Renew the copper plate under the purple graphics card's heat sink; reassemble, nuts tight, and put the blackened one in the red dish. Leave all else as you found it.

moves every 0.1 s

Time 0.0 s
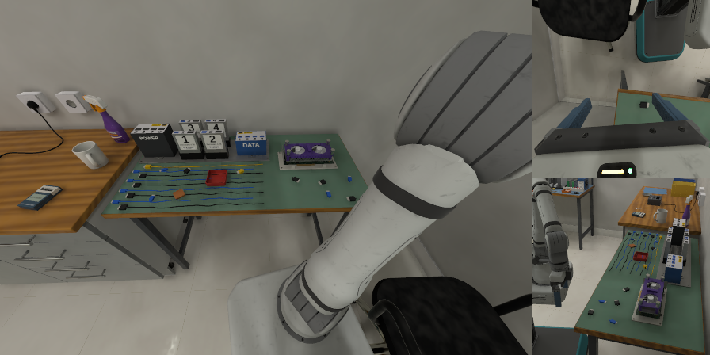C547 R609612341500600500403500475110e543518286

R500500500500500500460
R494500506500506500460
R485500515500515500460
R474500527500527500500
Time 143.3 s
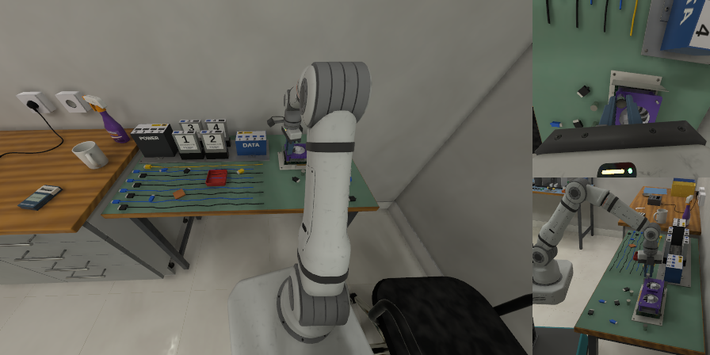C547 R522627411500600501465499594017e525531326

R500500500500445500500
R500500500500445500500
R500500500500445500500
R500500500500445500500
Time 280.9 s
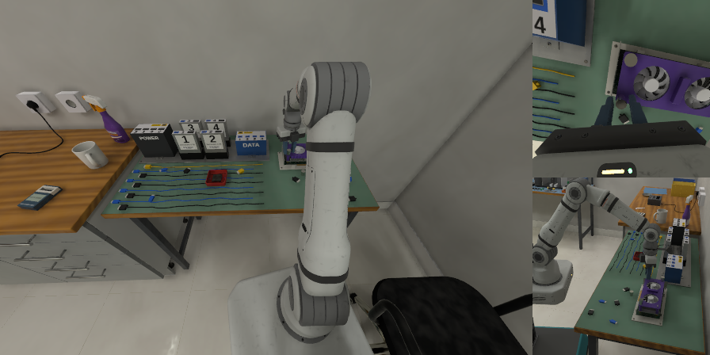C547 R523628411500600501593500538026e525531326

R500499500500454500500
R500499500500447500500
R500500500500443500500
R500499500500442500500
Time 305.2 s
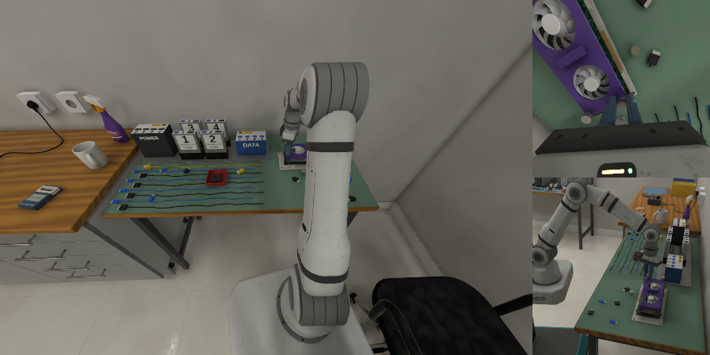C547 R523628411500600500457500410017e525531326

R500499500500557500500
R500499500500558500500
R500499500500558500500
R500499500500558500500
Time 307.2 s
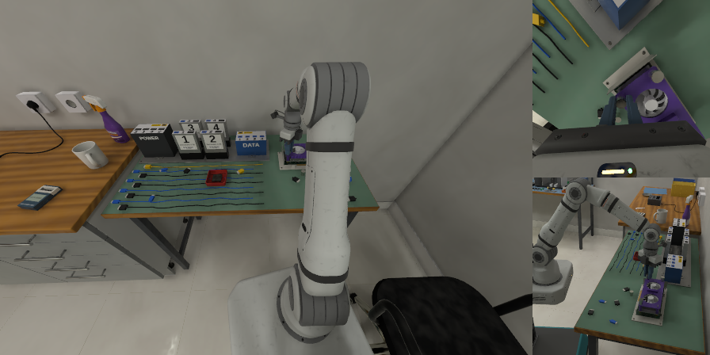C547 R523628411500600501554500584017e525531326

hold
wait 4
R500498500500511500500
R500498500500522500500
R500498500500528500500
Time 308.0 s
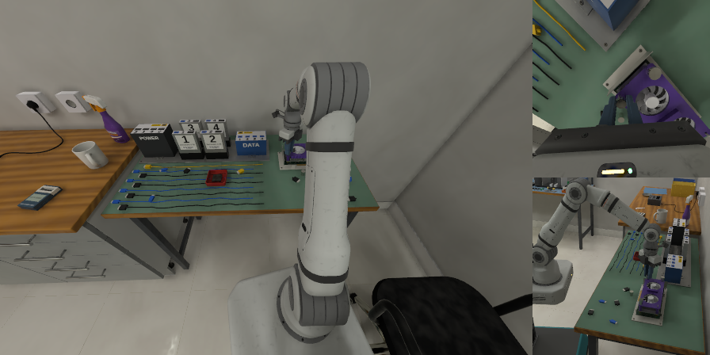C547 R522628411500600500566500575017e525531326

R500499500501527500500
R500499500501517500500
R501499500500507500500
hold
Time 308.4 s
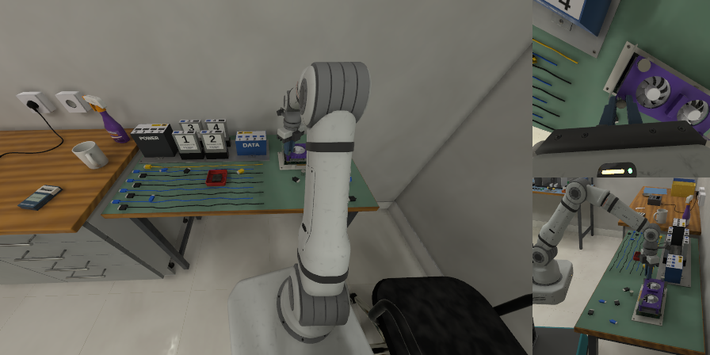C547 R522628411500600501582500557017e525531326

hold
R500499500500501500514
hold
hold
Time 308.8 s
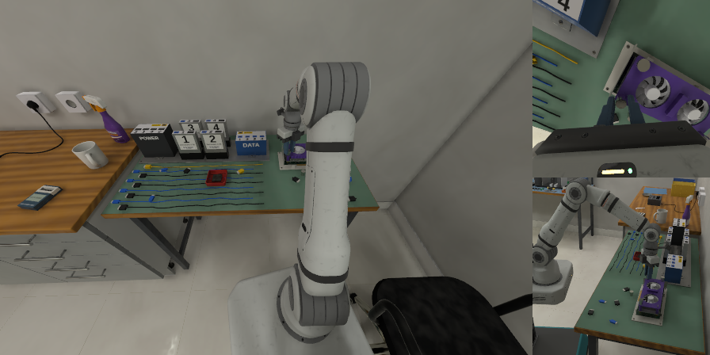C547 R522628411500600501583500556027e525531326

hold
R500498499500498500500
R500490499500488500500
R501480499500476500500
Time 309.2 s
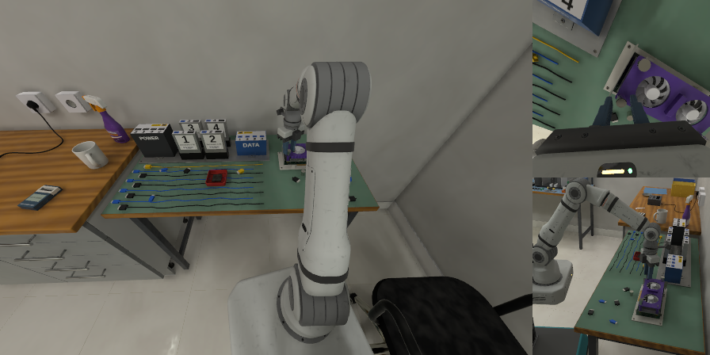C547 R522626411500600501579500561031e525531325

R503470498500463500500
R506467495500453500500
R512471489500448500500
R519481482500447500500
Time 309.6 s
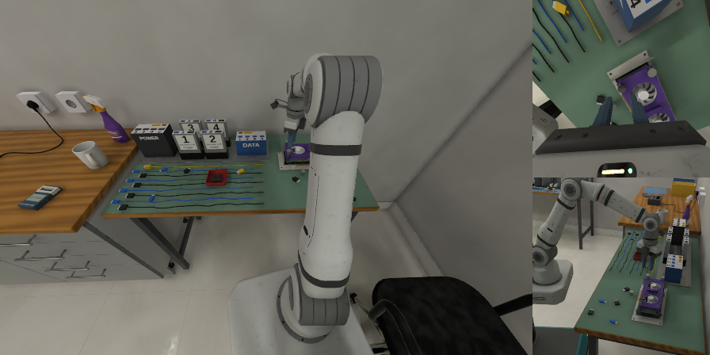C547 R525614409500600501529499596031e526527320

R526491475500447500500
R529498472500446499500
R525510476500446499500
R517522484500446499500
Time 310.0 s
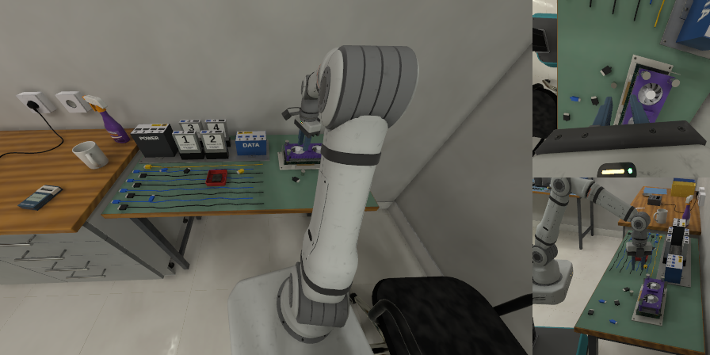C546 R536613399500600502455498589031e530523311

R510532490499446499500
R507536494499447499500
R504539496500447500500
R502540498500448500500
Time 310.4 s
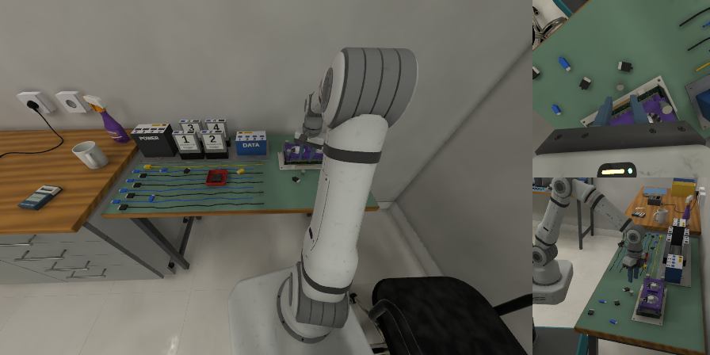C547 R539627396500600501406499534031e531525314

R501535498500456499500
R501527499500467499500
R500514499500482500500
R500505500500493500500
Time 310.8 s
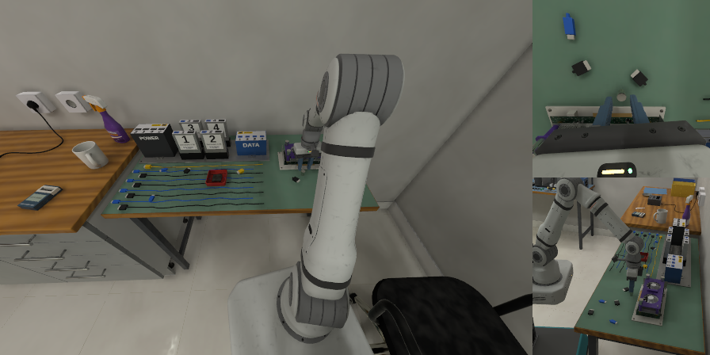C547 R539639395500600501401500486031e532527319

hold
hold
R500506500
R500512500
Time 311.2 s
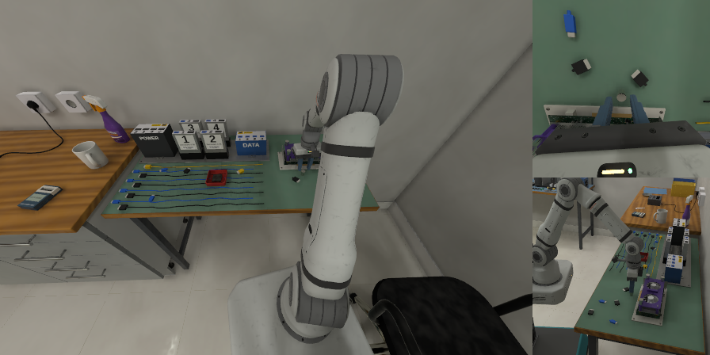C547 R539640396500600501401500484031e532527320

R500515500
R500512500
R500507499
hold
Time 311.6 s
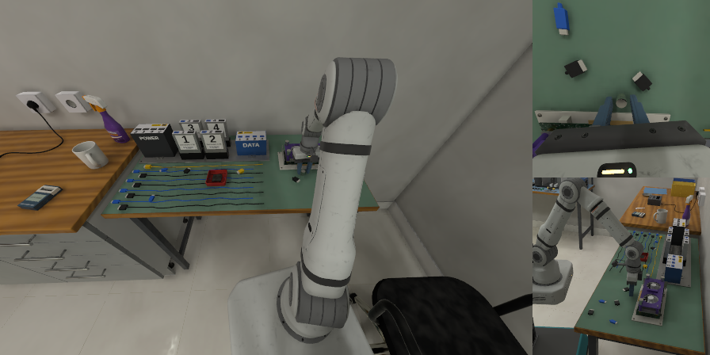C547 R539645395500600501401500484031e532529322

hold
hold
R500500500500500500469
hold
hold
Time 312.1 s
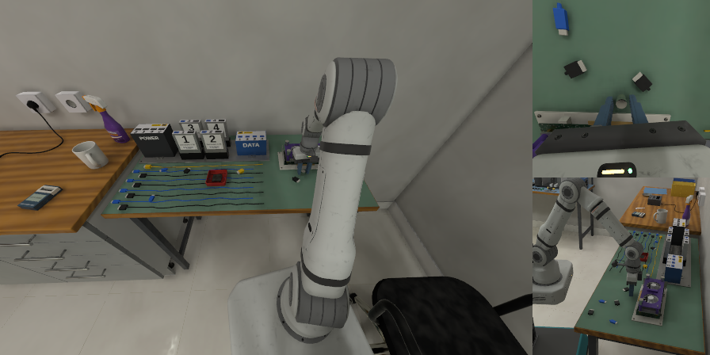C547 R539645395500600501401500484024e532529322

hold
hold
hold
R500493500500496500500
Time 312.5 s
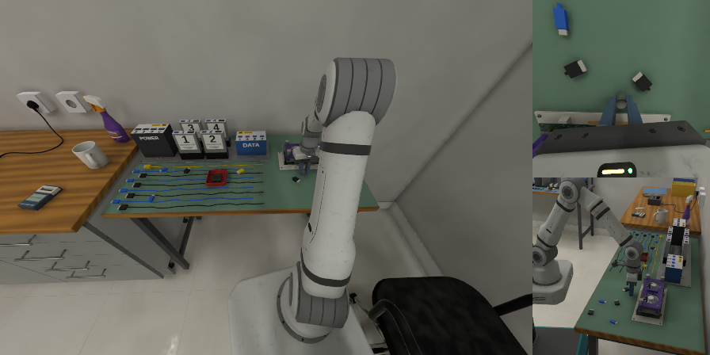C547 R539645395500600501401500484017e532529322

R500482500500489500500
R501468501500479500500
R503458503500470500500
R508453509500462500500
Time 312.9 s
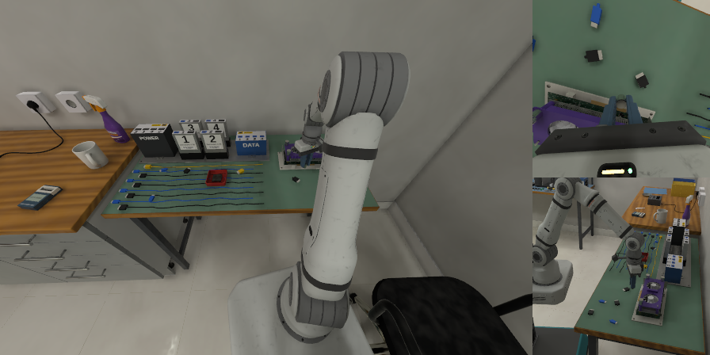C547 R540631396500600501412500452017e532526317

R516455517500455500500
R524463526500452500500
R531472533500453500500
R534482537500455499500
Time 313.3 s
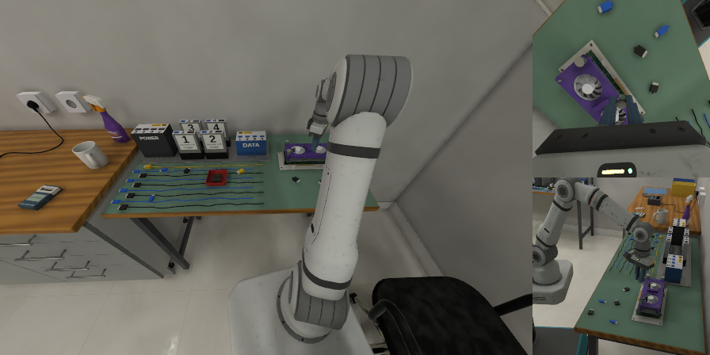C547 R550617408499600501460500408017e535527319

R536490539500458499500
R537496539500460499500
R538499539501462500500
R534505536501462500500
